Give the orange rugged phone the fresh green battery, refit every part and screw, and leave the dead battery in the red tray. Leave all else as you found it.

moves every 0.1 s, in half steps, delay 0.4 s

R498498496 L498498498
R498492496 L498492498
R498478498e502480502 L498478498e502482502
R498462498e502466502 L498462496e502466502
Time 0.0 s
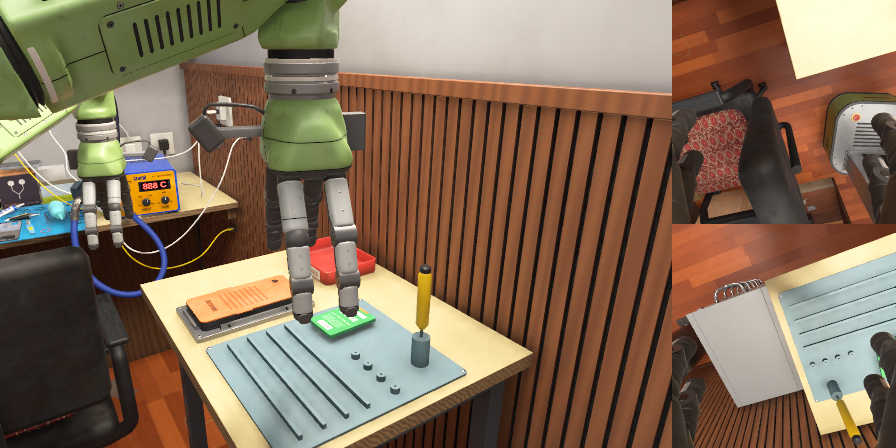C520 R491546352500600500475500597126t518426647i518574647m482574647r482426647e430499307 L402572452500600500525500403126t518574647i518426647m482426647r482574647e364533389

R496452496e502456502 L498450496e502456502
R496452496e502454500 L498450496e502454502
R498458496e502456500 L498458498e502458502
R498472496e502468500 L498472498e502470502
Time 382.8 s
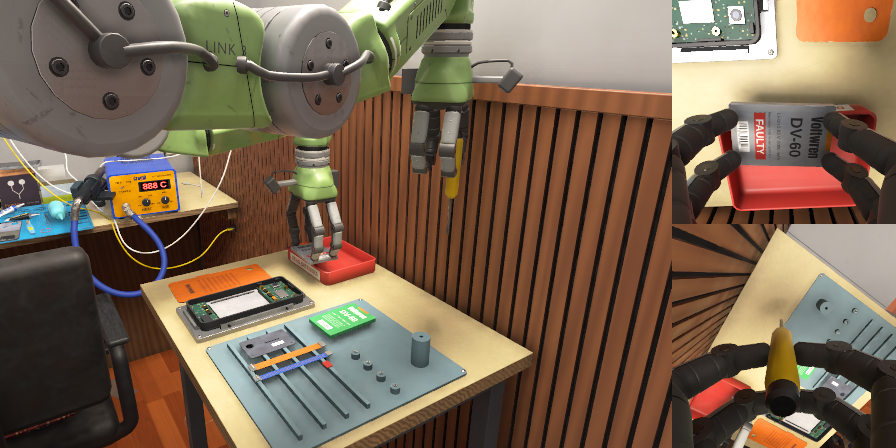C520 R532539407500600500461500408011t519486630i518513631m482506630r482494630e487504351 L490584461499600500450500586063t519537647i518457647m482457647r482539647e430519412

Ri503486492
Ri503486492
Ri503486492
Ri503486492
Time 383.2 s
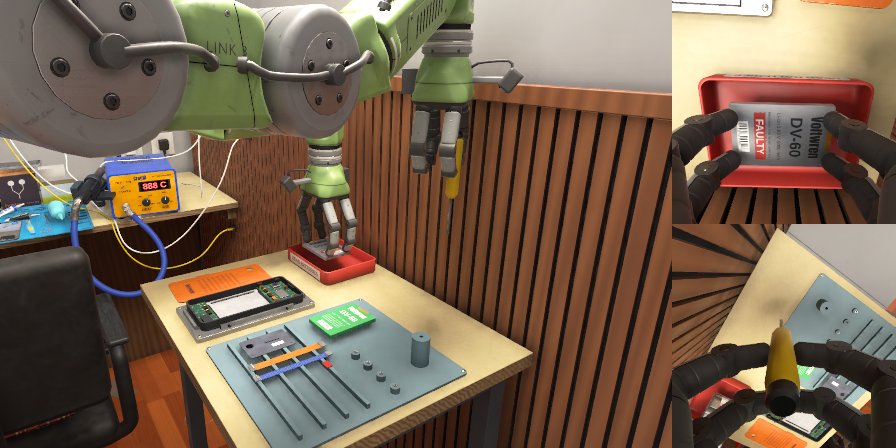C520 R532539407500600500461500408011t519486630i518513631m482506630r482494630e487504351 L494586467499600500445500584063t519536647i518457647m482457647r482539647e435512418

Ri503486492
Ri503486492
Ri503486492
Ri503486492
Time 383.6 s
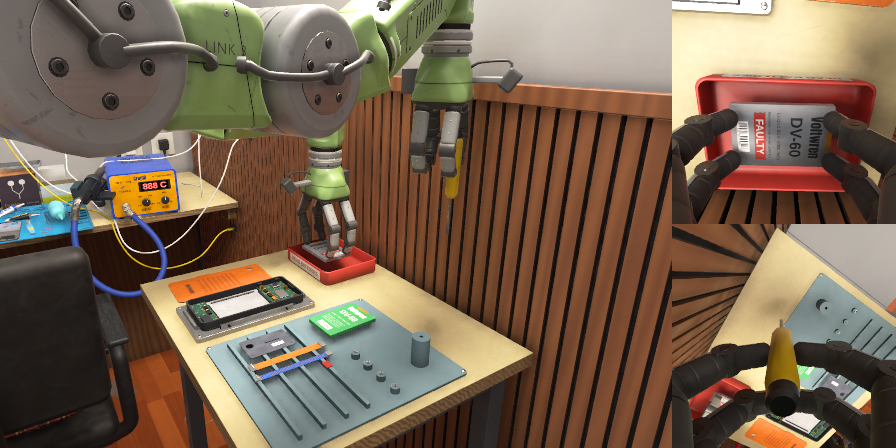C520 R532539407500600500461500408011t519486630i518513631m482506630r482494630e487504351 L494586467499600500445500584063t519536647i518457647m482457647r482539647e435512418

Ri503486492
Ri503486492
Ri503486492 L498496496
Ri503486492
Ri503486492
Ri503486492
Ri503486492
Ri503486492 L496500496
Ri503486492 L498510500
Ri503486492 L498522502
Ri503486492 L498526502
Ri503486492 L498526498
Ri503486492 L498516496
Ri503486492 L496508496
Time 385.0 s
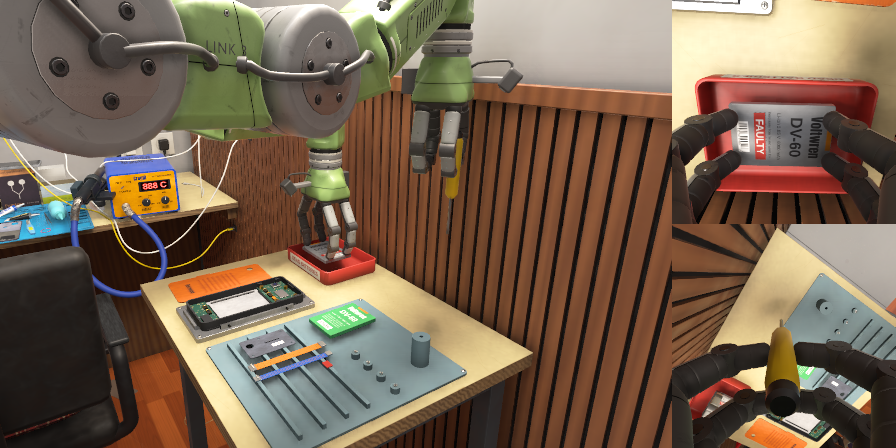C520 R532539407500600500461500408011t519486630i518513631m482506630r482494630e487504351 L494587467499600500445500584063t519536647i518457647m482457647r482539647e436512418

Ri503486492
Ri503486492 L496498496
Ri503486492
Ri503486492
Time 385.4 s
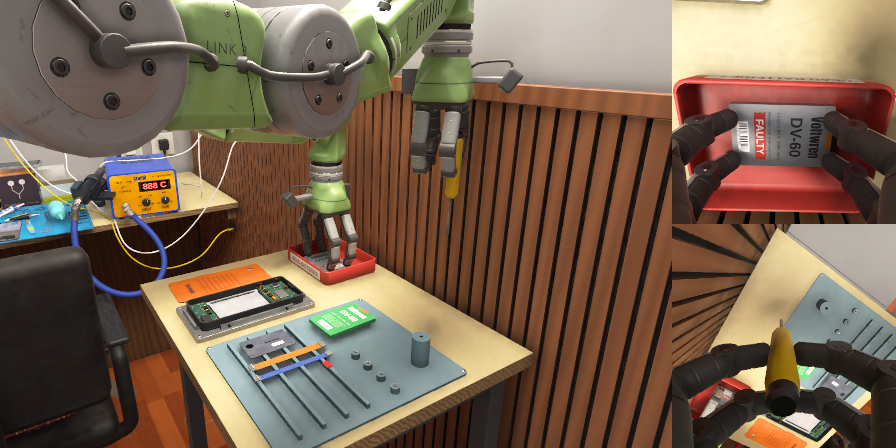C520 R532539407500600500461500408011t519486630i518513631m482506630r482494630e487504351 L495593468499600500445500584063t519536647i518457647m482457647r482539647e437510420

Ri503486492 Lr500484497
Ri503486492 Lt500493499i500513499m500513499r500489499
Ri503486492 Lt500502500i500504500m500504500r500498500
Ri503486492 Lt500508500i500498500m500498500r500505500
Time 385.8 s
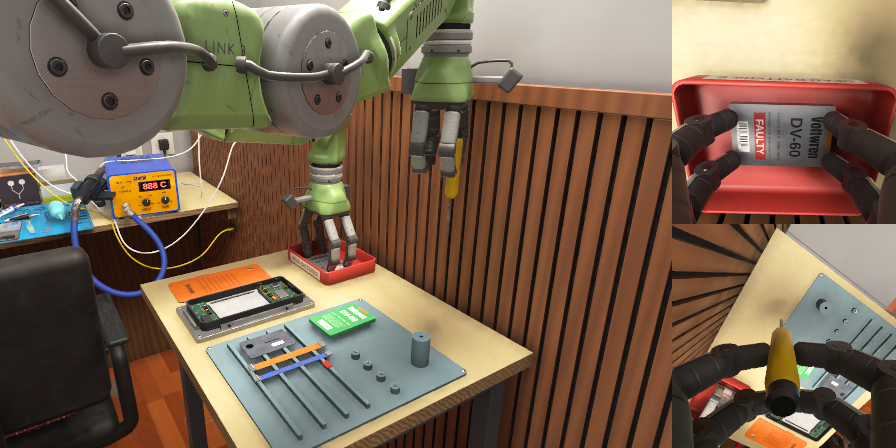C520 R532539407500600500461500408011t519486630i518513631m482506630r482494630e487504351 L495593468499600500445500584063t519537647i518457647m482457647r482539647e438509420

Ri503486492 Lt500509500i500497500m500497500r500506500
Ri503486492 Lr500506500
Ri503486492 Lt500502500m500496500
Ri503486492 Lr500501500
Ri503486492 L496498496
Ri503486492 Lm500497500
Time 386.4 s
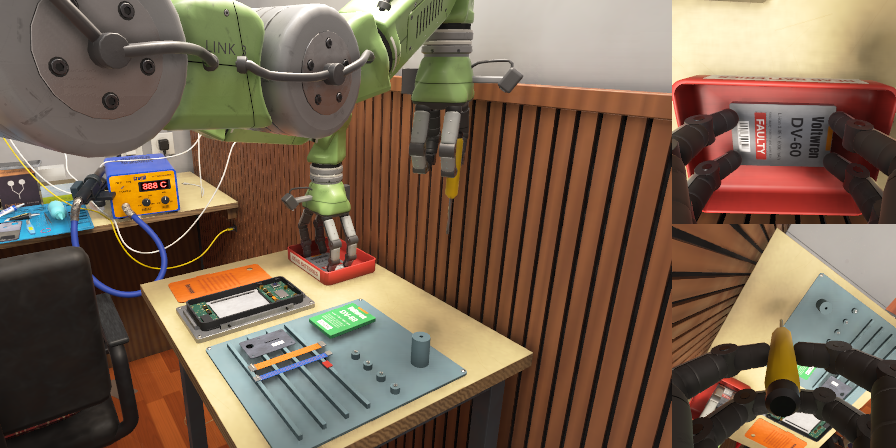C520 R532539407500600500461500408011t519486630i518513631m482506630r482494630e487504351 L495593468499600500445500584070t519543647i518457647m482457647r482542647e438509420

Ri503486492 L496494496
Ri503486492 L496480496
Ri503486492 L498462494502498500500m500501500
Ri503486492 L499446480500484500500
Ri503486492 L501442460500466500500
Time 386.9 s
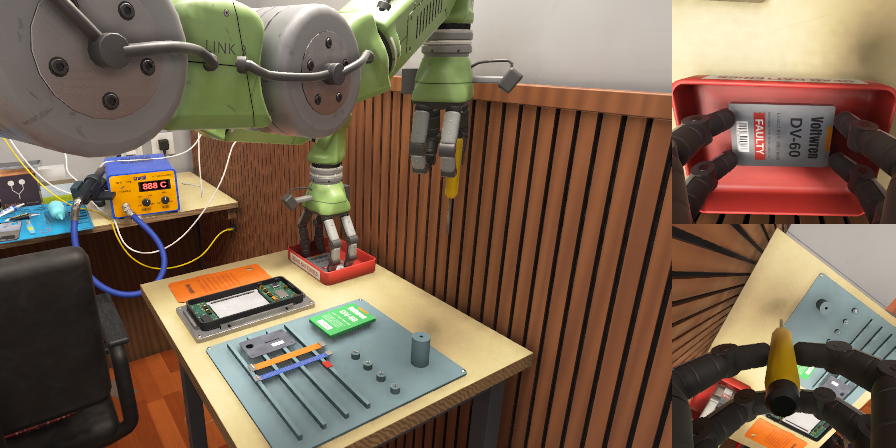C520 R532539407500600500461500408011t519486630i518513631m482506630r482494630e487504351 L495594468499600500445500584074t519545647i518455647m482454647r482545647e438509420

Ri503486492 L506460436500442500500m500501500
Ri503486492 L510486416500422500500
Ri503486492 L512498406500412500500
Ri503486492 L512500406500412500500
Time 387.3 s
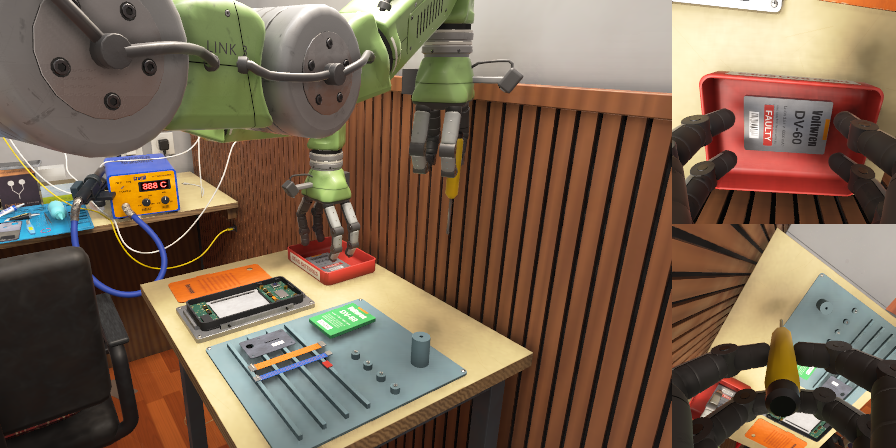C520 R532539407500600500461500408011t519486630i518513631m482506630r482494630e487504351 L495585465499600500439500579074t519545647i518455647m482454647r482545647e435513417

Ri503486492 L510500408498412500500
Ri503486492 L510500408498412500500
Ri503486492 L510498410500414500500
Ri503486492 L510498414500418500500
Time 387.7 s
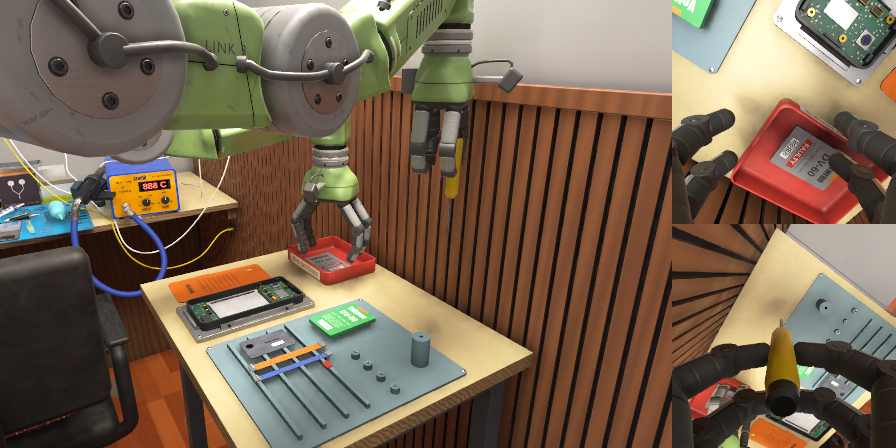C520 R532539407500600500461500408011t519486630i518513631m482506630r482494630e487504351 L497582448500600501406500534074t519545647i518455647m482454647r482545647e432521407

Ri503486492 L508498426498436500500
Ri503486492 L508500440498458500500
Ri503486492 L505500450500480500500
Ri503486492 L503502458
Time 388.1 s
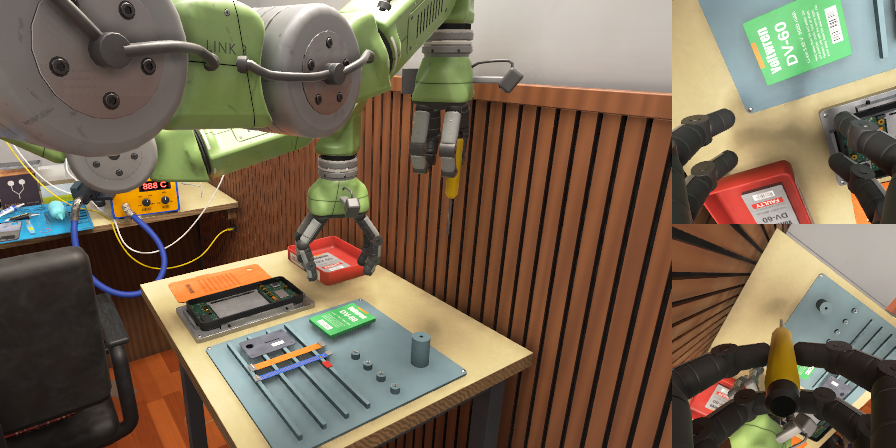C520 R532539407500600500461500408011t519486630i518513631m482506630r482494630e487504351 L500582429500600501404500471074t519545647i518455647m482455647r482545647e430527397

Ri503486492 L503506474
Ri503486492 L500510488
Ri503486492 L498508496
Ri503486492
